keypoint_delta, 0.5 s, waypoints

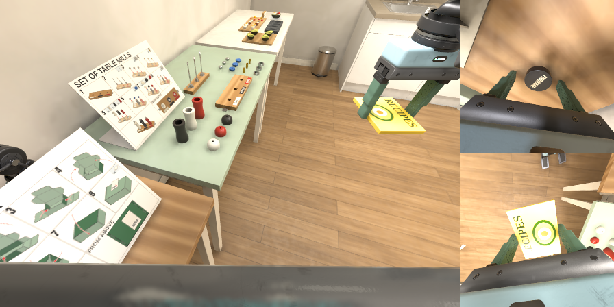R 305 224 317, 0 100 0, -100 0 0, 79. L -547 552 336, -3 99 17, -98 1 -19, 82. Base. Head 1 47. Camera 1435, 0 74 68, 100 0 0

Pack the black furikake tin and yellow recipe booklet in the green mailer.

R500500500496500500505499500 L501507500531499506468499494 B500500500 E501500
